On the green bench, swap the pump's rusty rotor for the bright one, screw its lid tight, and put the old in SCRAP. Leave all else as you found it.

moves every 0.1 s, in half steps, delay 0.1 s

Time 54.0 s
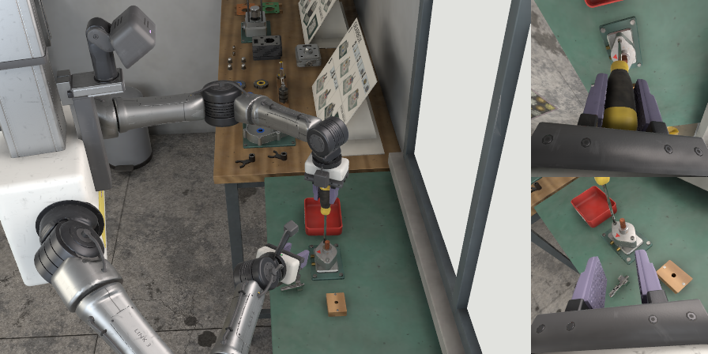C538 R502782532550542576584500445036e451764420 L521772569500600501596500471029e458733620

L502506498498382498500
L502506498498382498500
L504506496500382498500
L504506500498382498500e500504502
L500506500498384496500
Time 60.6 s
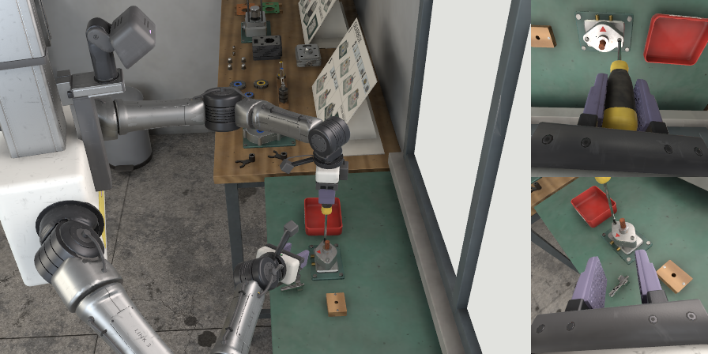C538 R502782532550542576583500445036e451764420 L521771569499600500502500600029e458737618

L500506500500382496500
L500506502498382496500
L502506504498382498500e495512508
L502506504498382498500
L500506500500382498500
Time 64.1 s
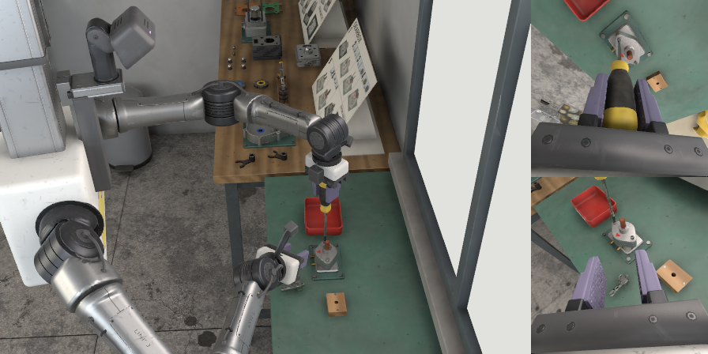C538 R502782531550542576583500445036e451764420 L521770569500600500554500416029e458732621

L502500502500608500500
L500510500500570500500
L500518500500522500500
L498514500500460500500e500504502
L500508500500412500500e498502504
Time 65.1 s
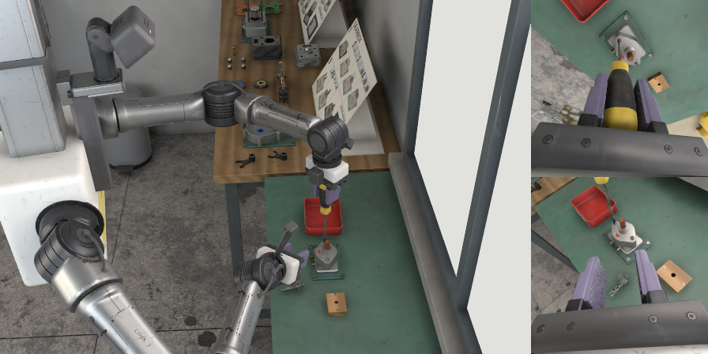C538 R502782532550542576583500445036e451764420 L521771569500600500576500435029e458733620

L502506496500382500500
L500506496500382498500
L500506500498382498500e497508506
L502506498498382498500
L502506498498382498500
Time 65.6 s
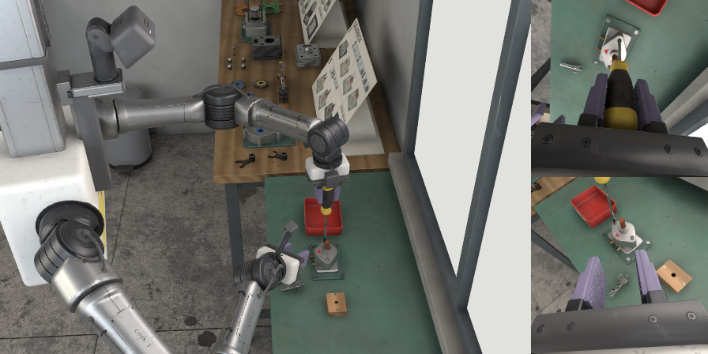C538 R502782532550542576583500445036e451764420 L521771569499600501595500532029e458734619

L502506496500382498500
L502506500498382498500e500508502
L504506500498382498500
L504506502498382498500
L500506498500382496500
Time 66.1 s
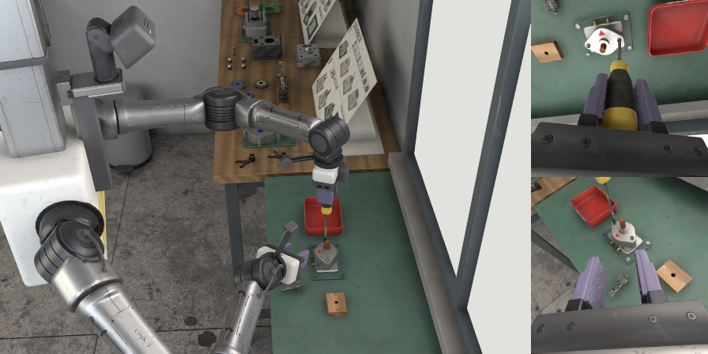C538 R502782532550542576583500445036e451764420 L521771569499600500511500599029e458736618

L500506500500382496500
L500506502498382496500e499510506
L502506502498382498500
L502506502498382498500
L502506500500382498500
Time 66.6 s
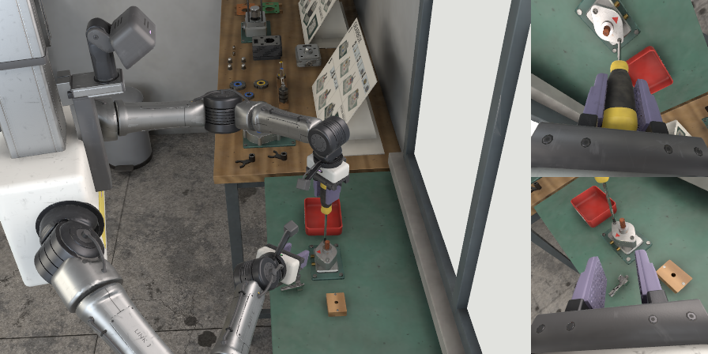C538 R502782532550542576583500445036e451764420 L521771569499600500427499569029e458738618

L502506502500382498500
L502506502500390498500e496512504
L498506500500428496500
L498506500500470496500
hold
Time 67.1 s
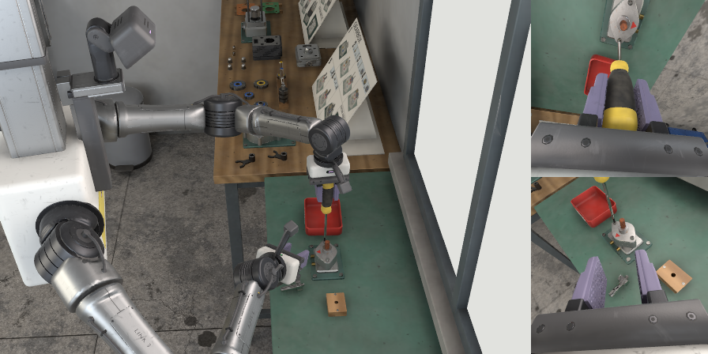C538 R502782532550542576583500445036e451764420 L521771569499600500401499485029e458741618

hold
L502496500
L502488500500506498500
L502486500500544498500
L502492500500588498500
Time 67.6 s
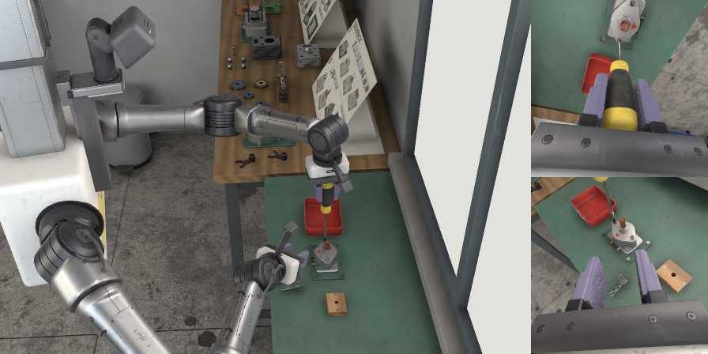C538 R502782531550542576583500445036e451764420 L521770569500600500401500484029e458741618

L504498500500610500500
L502500500500616500500e502484502
L500500498500616500500
L502498498500616500500
L500500498500616500500
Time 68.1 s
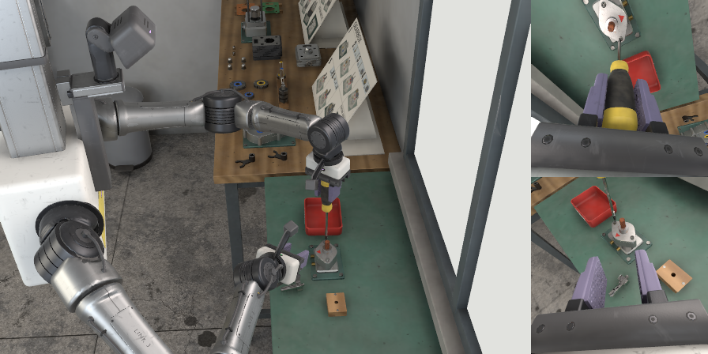C538 R502782531550542576583500445036e451764420 L522770569500600500433500575029e458737618

L500500498500616500500
L498500500500616498500e502490504
L498498500500616498500
L498500496502616500500
L498500496502616500500
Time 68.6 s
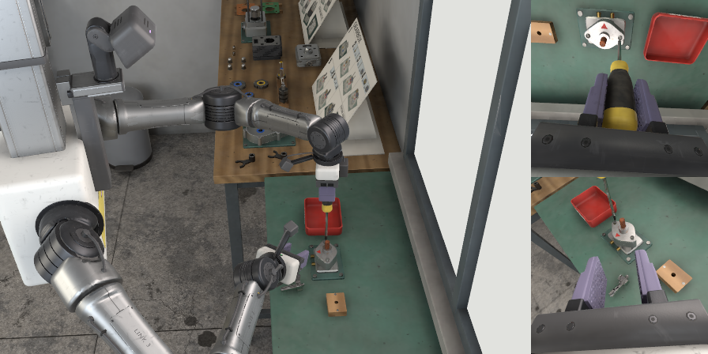C538 R502782532550542576583500445036e451764420 L521769569500600500530500595029e458735619

L500498498500616500500e500490502
L500498502500616500500
L500500502500616500500
L498500500500616500500e500490504
L498500500500616500500
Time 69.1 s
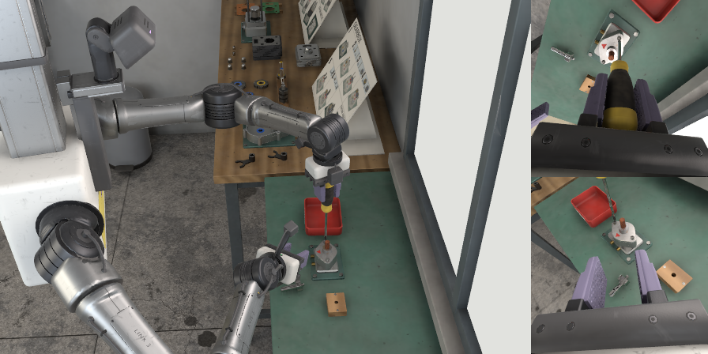C538 R502782532550542576583500445036e451764420 L521769569500600500594500533029e458734619

L500498502500616500500
L500500502500616500500
L498500502500616498500
L498500500500616498500e499490506
L502500502500616500500
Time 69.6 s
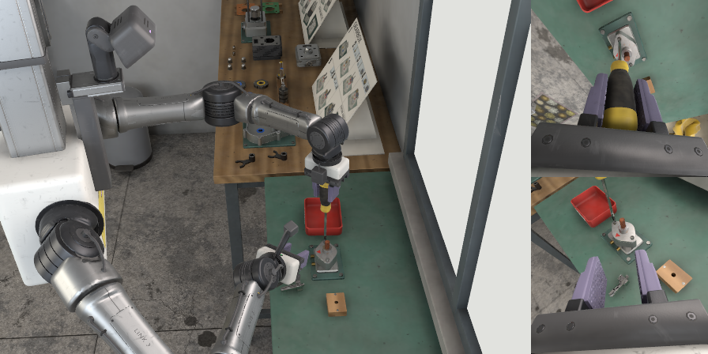C538 R502782531550542576583500445036e451764420 L521770569500600500577500436029e458733620

L502498502500616500500
L500500502500608500500
L500510502500572500500
L500516502500522500500
L500514500500460500500
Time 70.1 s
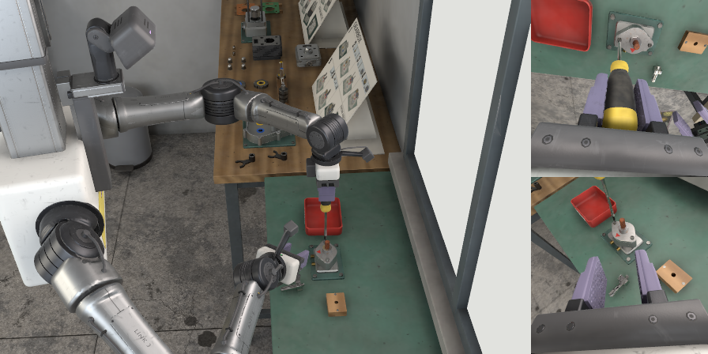C538 R502782531550542576583500445036e451764420 L521770569500600500497500400029e458732621

L500506500500412500500e502502498
L500506498500388500500
L500504498500382500500
L500504498500382500500
L500504498500382500500e500502500
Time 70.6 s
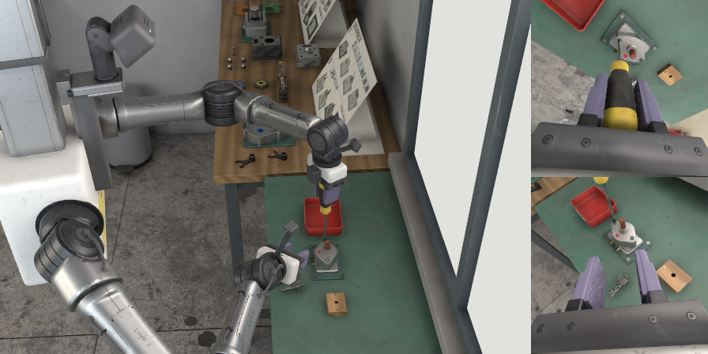C538 R502782532550542576583500445036e451764420 L521771569500600500569500428029e458734620

L502504498500382500500
L502506496500382500500
L500506496500382498500
L500506496500382498500
L500506500498382498500
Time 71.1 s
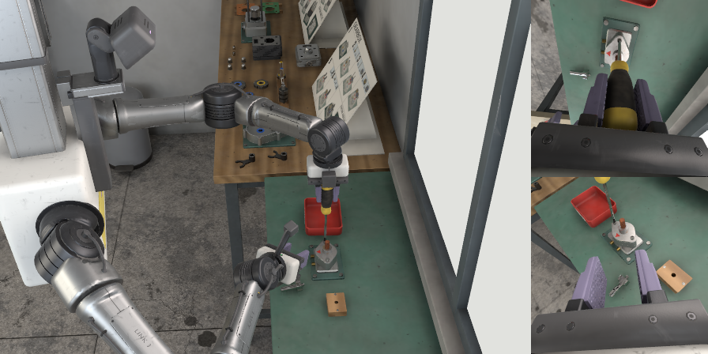C538 R502782531550542576583500445036e451764420 L521771569499600501598500522029e458735619

L502506500498382498500e500506502
L502506500498382498500
L502506496500382498500
L502506498500382498500
L502506500498384498500
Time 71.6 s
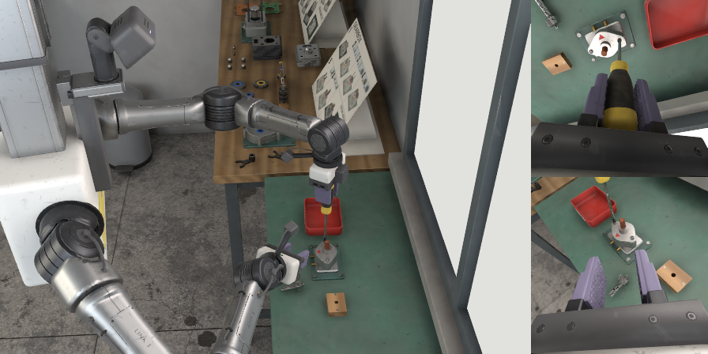C538 R502782532550542576583500445036e451764420 L521771569499600500541500591029e458736619

L504506502498382498500e498512502
L502506502498382498500
L502506500500382498500
L502506500500382498500e498510502
L502506500500382498500
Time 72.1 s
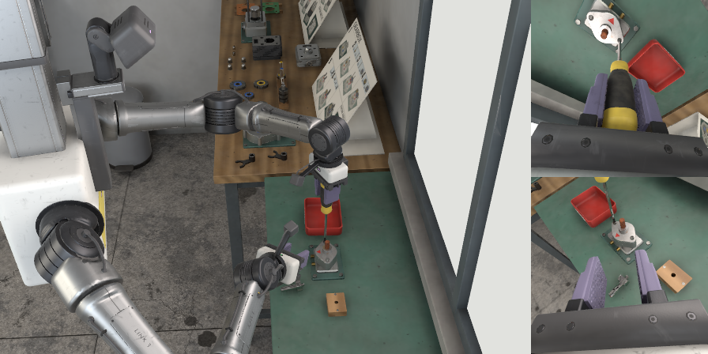C538 R502782531550542576583500445036e451764420 L521771569499600500443499582029e458739618

L500506500500382496500
L498506502500382496500
L498506500500390496500
L502506500500428498500
L502506500500470498500e500500502
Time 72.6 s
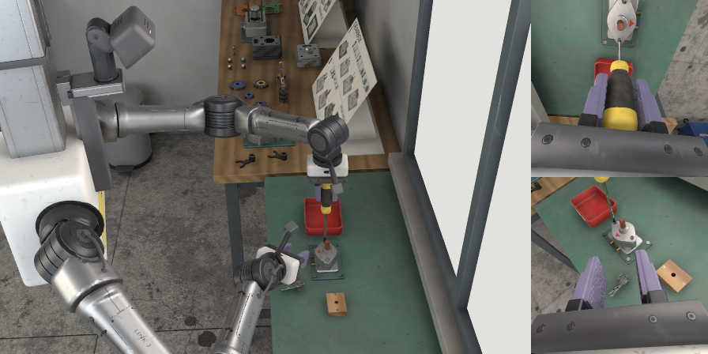C538 R502782531550542576583500445036e451764420 L521771569499600500400499495029e458742618

hold
hold
L500496500
L502488500500506498500
L502486500500544498500
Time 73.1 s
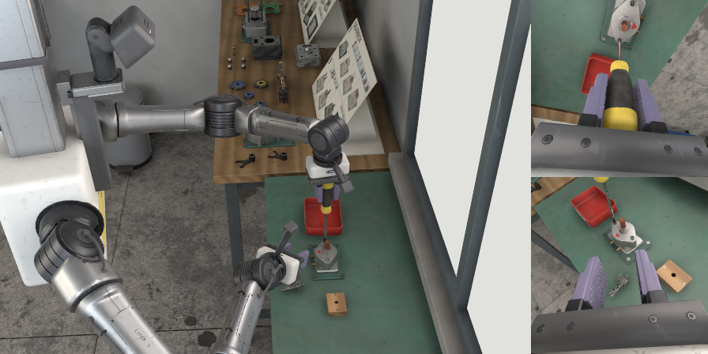C538 R502782531550542576583500445036e451764420 L521771569499600500402499482029e458741618

L504492500500588500500
L502498500500612500500
L500500498500614500500
L498500498500616498500e504484504
L502500498500616500500
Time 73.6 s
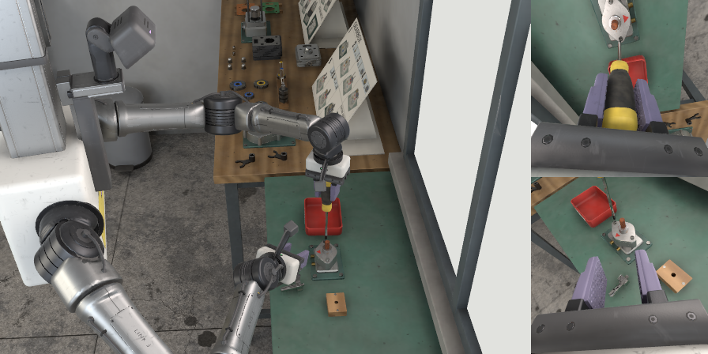C538 R502782531550542576583500445036e451764420 L521769569500600500419500559029e458738618

L502498500500616500500
L500498498500616500500
L500498498500616500500
L500500500500616500500e500486504
L500500498500616500500
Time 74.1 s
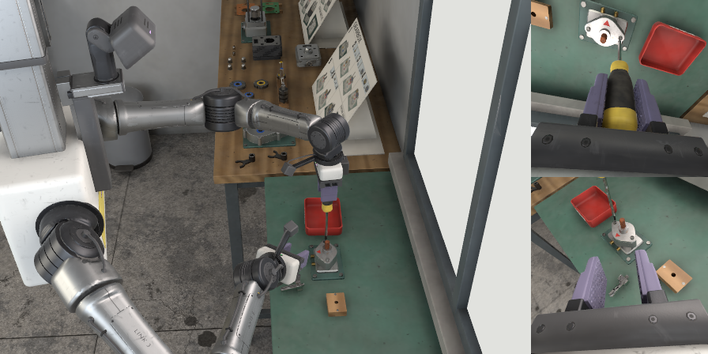C538 R502782531550542576583500445036e451764420 L522769569500600500499500600029e458736618

L496500500500616498500
L498500498500616500500
L498500500500616500500
L500498500500616500500
L498498502500616498500e499488508
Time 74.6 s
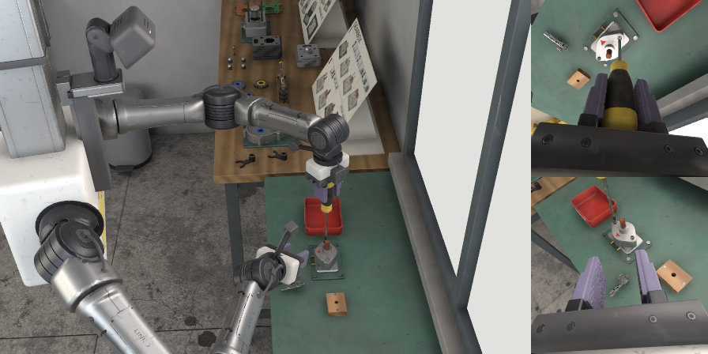C538 R502782531550542576583500445036e451764420 L521769569500600500585501552029e458734619

L498500502500616498500
L500500502500616500500
L500500500500616500500
L500498500500618500500
L498498502500616498500e499490506
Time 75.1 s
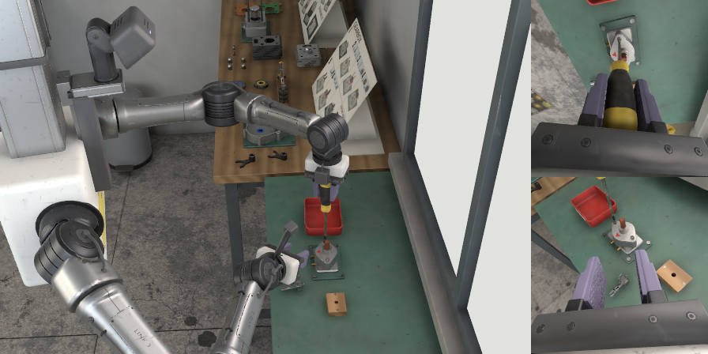C538 R502782531550542576583500445036e451764420 L521769569500600499589500454029e458733620

L500500502500616498500
L500500502500616498500
L500502498502610500500
L500508502500570500500
L500516500500520500500
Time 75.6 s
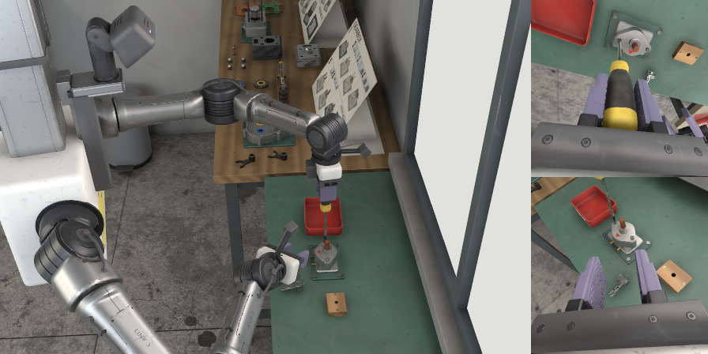C538 R502782532550542576583500445036e451764420 L521769569500600500507500400029e458732621

L500514500500458500500
L500506498500412500500e502502496
L500504498500388500500
L500504498500384500500
L502504498500382500500
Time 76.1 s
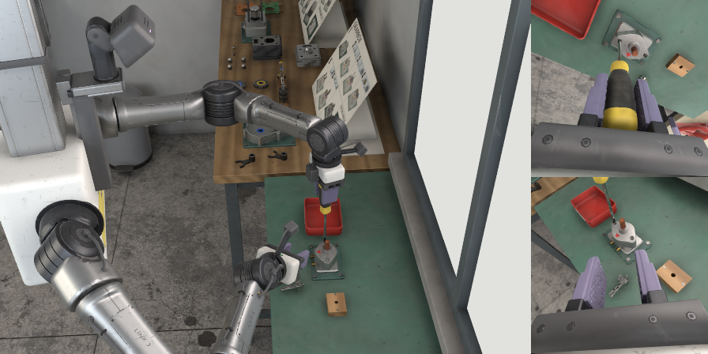C538 R502782532550542576583500445036e451764420 L521771569500600500544500410029e458733620

L502504500498382500500e500502502
L498504498498382498500
L500504496500382498500
L502504496500382500500
L502504498498382500500
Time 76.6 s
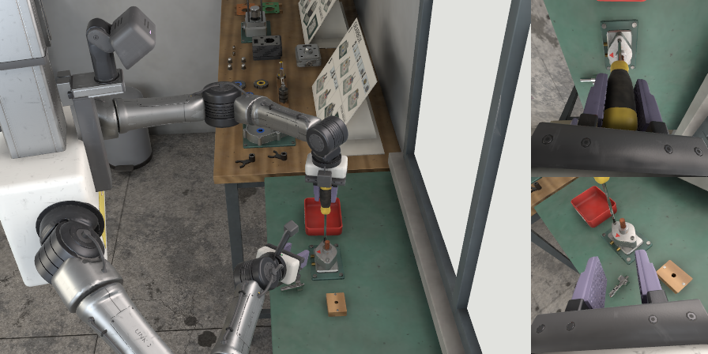C538 R502782532550542576583500445036e451764420 L521771569500600500600500491029e458734620

L502506498498382498500
L502506500498382498500e500510500
L502506500498382498500
L502506500498382498500
L502506498500382498500e500508498
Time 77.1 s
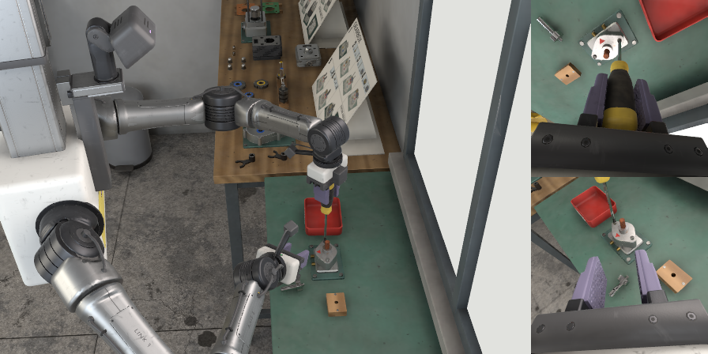C538 R502782531550542576583500445036e451764420 L521771569499600500559500581029e458736619

L502506498500382498500
L502506502498382498500
L504506502498382498500
L502506502498382498500e500510502
L502506500500382498500
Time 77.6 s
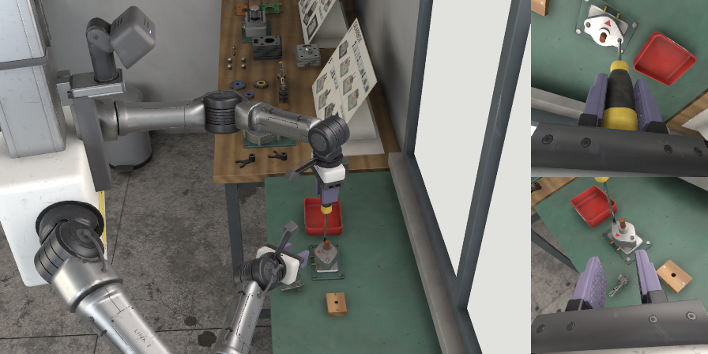C538 R502782532550542576583500445036e451764420 L521771569499600500461500592029e458738618

L500506500500382496500
L502506502500382498500
L502506502500380498500
L500506502500388498500e500512500
L498506498502428496500
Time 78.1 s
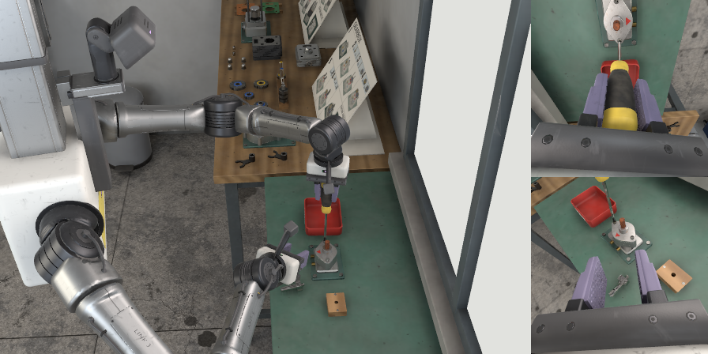C538 R502782531550542576583500445036e451764420 L521771569499600499401499514029e458741617

L502506502500470498500
hold
L502506500500498498500
hold
L500506500
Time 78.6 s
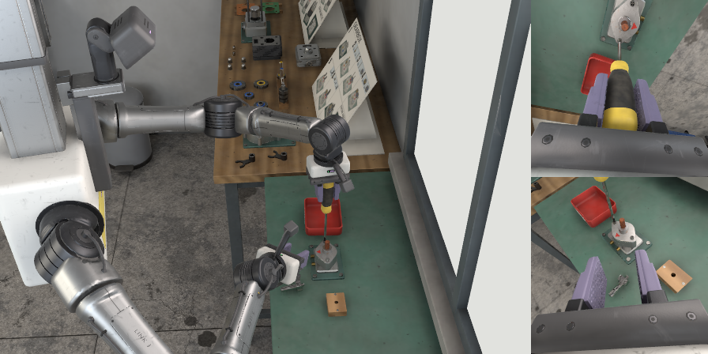C538 R502782531550542576583500445036e451764420 L521771569499600499402499482029e458742617

L500504500
L500496500
L502488500500508498500
L502486500500546498500
L502492500500586498500
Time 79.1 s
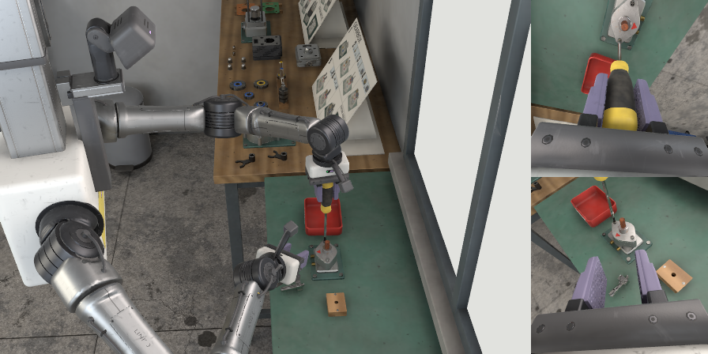C538 R502782531550542576583500445036e451764420 L521770569500600500401500484029e458741618

L502498500500610500500
L500500500500616500500
L502500500500616500500e502480504
L502500496502616500500
L500498496502616500500
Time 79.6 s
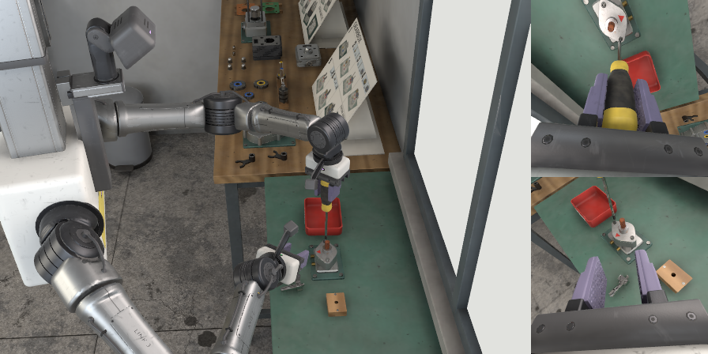C538 R502782531550542576583500445036e451764420 L521769569500600499426500567029e458738618

L498500496500616500500
L498500498500616500500
L500500500500616500500
L500498500500616500500
L500500500500616500500e500490504
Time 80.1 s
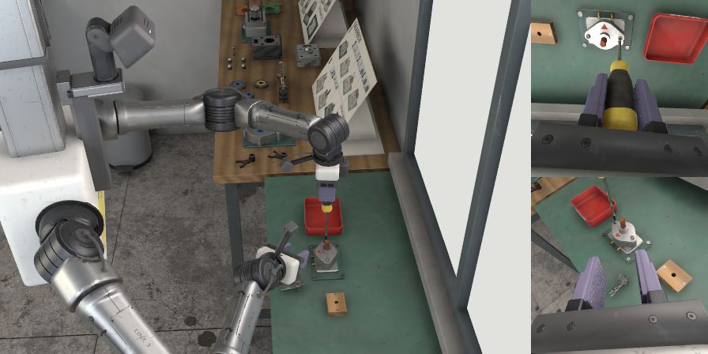C538 R502782531550542576583500445036e451764420 L521769568500600500529500596029e458736618

L498500500500616500500
L498498500500616500500
L500498500500616500500e497488506
L500500500500616500500
L500500502500616500500
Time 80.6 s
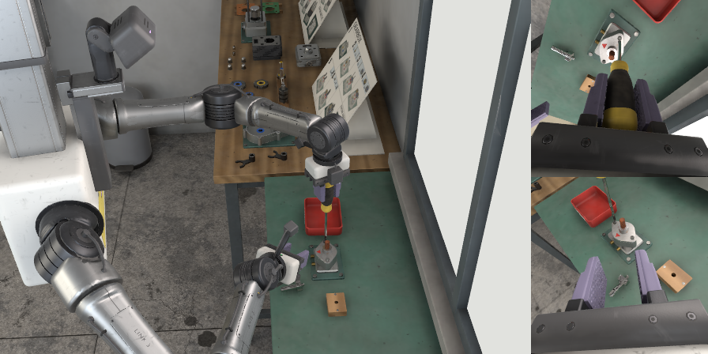C538 R502782531550542576583500445036e451764420 L521769568500600500594500533029e458734619

L498500500500616500500
L496498500500616498500
L498498502500616498500e502490504
L502498502500616500500
L502500502500616500500
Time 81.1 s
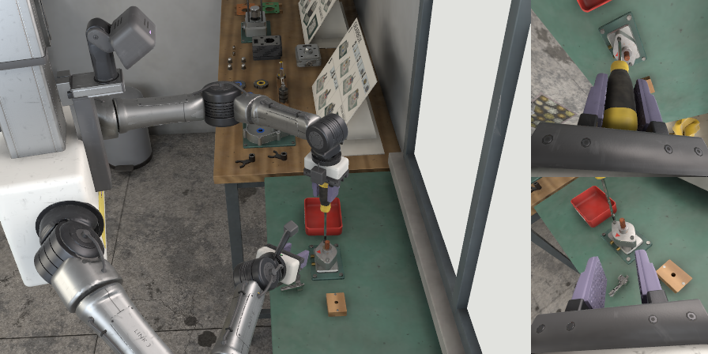C538 R502782531550542576583500445036e451764420 L521769569500600500570500429029e458732620

L500502500500616500500
L500502502500610500500
L500508502500572500500
L502514500500522500500
L500514500500458500500e500502502
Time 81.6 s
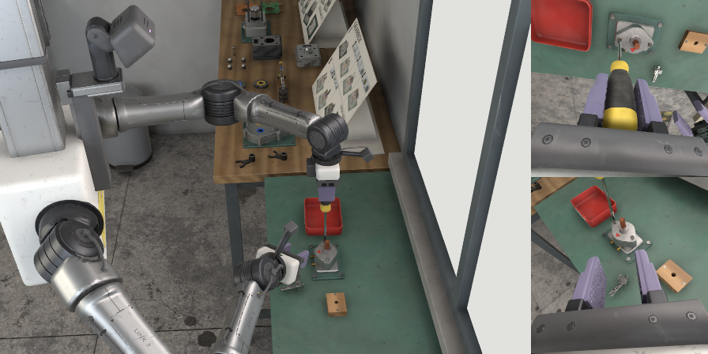C538 R502782531550542576583500445036e451764420 L521770569500600500495500400029e458733620

L500506500500412500500
L500504500500388500500
L500504498500382500500
L500504498500382500500
L498504496500382498500e500504500
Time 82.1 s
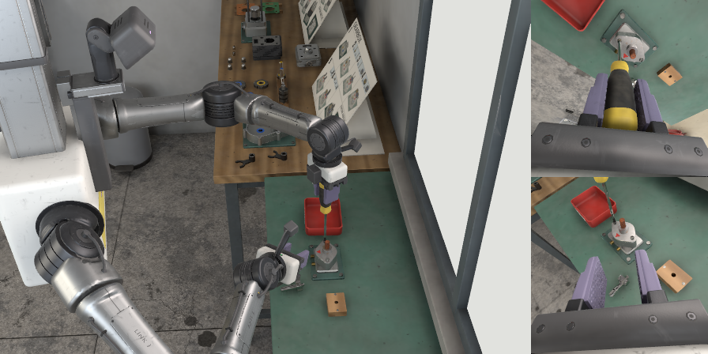C538 R502782532550542576583500445036e451764420 L521771569500600500561500421029e458733620

L498504496500382498500
L502504498498382500500
L502504498498382500500
L502504498498382500500e500510498
L500504496500382498500
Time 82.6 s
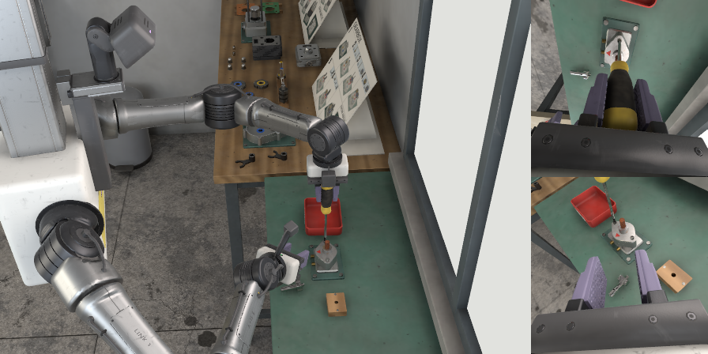C538 R502782532550542576583500445036e451764420 L521771569499600500599501512029e458735619

L502504500498382498500
L502504500498382498500e500506502
L502504500498382498500
L502504498500382498500
L502504498500382498500
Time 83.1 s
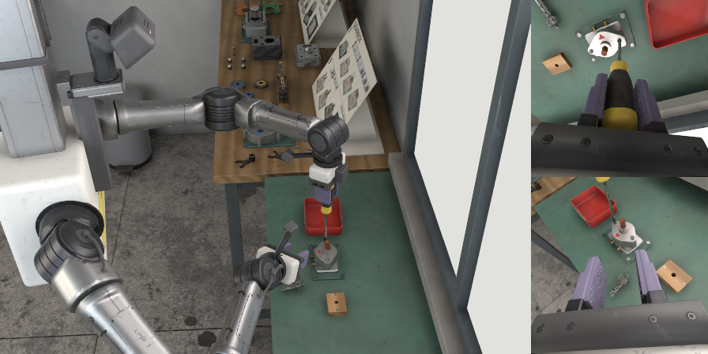C538 R502782532550542576583500445036e451764420 L521771569499600500541500591029e458736619

L502504502498382498500
L502504502498382498500e498510504
L502504502498382498500
L502504500500382498500
L502504502500382498500
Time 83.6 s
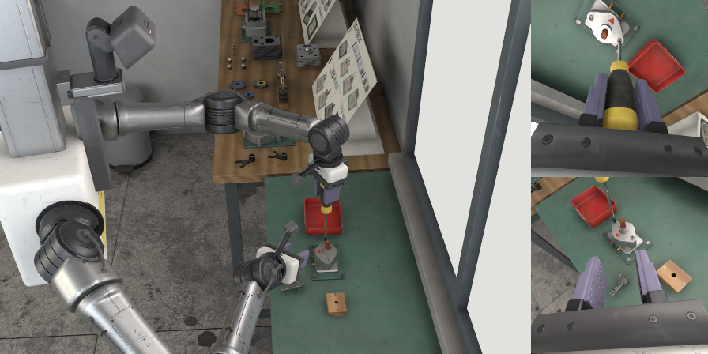C538 R502782532550542576583500445036e451764420 L521771569499600500443500582029e458739618

L502504502500382498500
L500504502500382498500e498512502
L500506502500390498500
L500506502500428498500
hold
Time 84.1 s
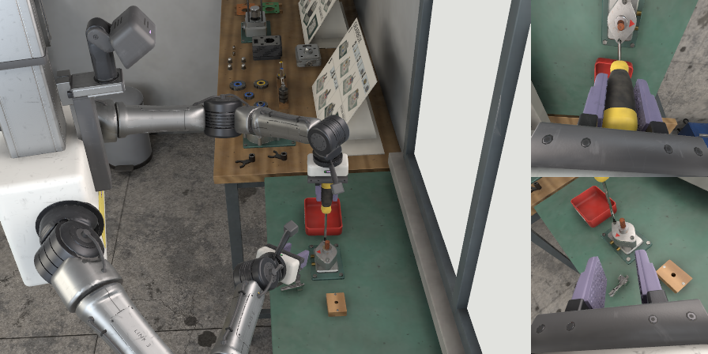C538 R502782531550542576583500445036e451764420 L521771569499600499401499488029e458742617

L500506498502492498500
hold
hold
R507504509498502502500 L500494500
R516510524493506505500 L498482504
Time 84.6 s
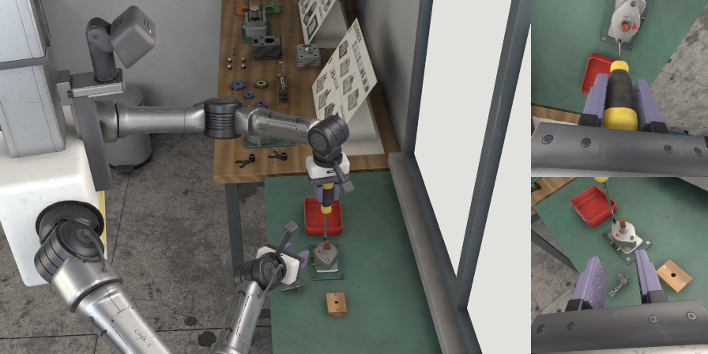C538 R502782531550542576583500445036e451764420 L521771569499600500402499481029e458742617

R530520545487510513500 L484466515500502498500e495482528
R544528563480514516500 L469458531500504500500e488468555
R551534575478518520500 L444462553500506500500e477456590
R552536580476522522500 L423472569500508500500e462454613
R550536577476522520500 L412480578500508502500e450460618
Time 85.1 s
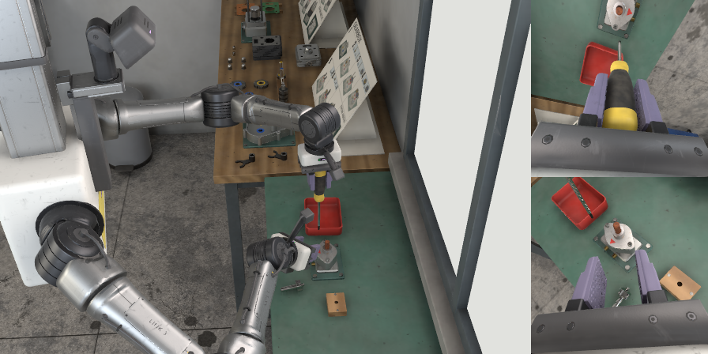C538 R512789545551559562576502435036e466769442 L513763576501600500401501485029e453734634

R547536571478520518500 L408482577500508502500e440466613
R541536556483516512500 L408480577500510502500e435476604
R530536541487512509500 L408480577500510502500e430476599
R520536524 L408482579500510502500e422470593
R515534514 L408482577500508502500e417476588
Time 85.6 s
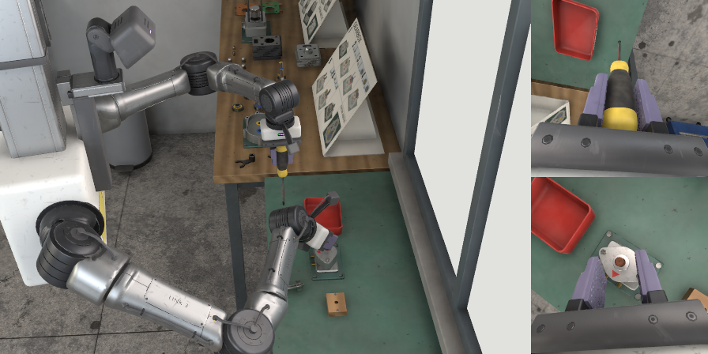C538 R522797560550574545567500425036e473769461 L492759594501600500400501492029e440729655

R511536507 L408482577500508502500e414488580
R509532507 L408482577500508502500
R507524507 L405482581500510500500
R505512507500500500464 L408480579500510500500
R502506502 L414482578500508502500
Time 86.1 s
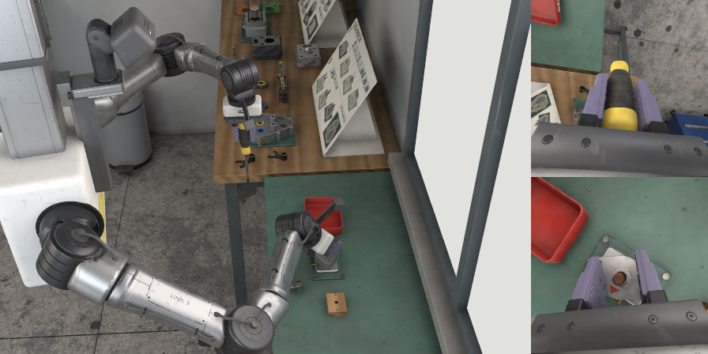C538 R525805563550574544566500425036e472773466 L466754616501600500400501501029e412725679

L421482570500508502500
L436486556
L456490538500504500500
L480496518
hold
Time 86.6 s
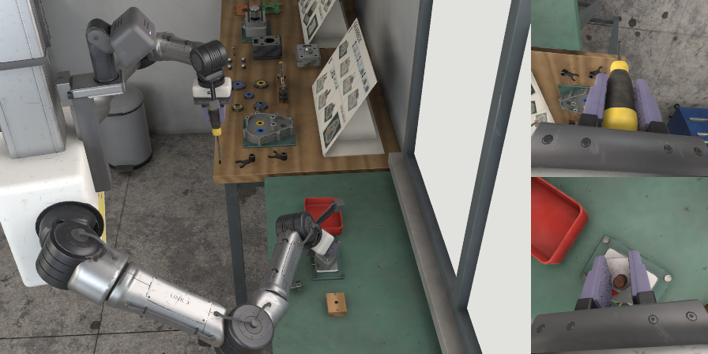C538 R525806563550574544566500425023e472773466 L450750630500600500400500506029e394725686

hold
hold
hold
R500492500
R500484500
R502468500
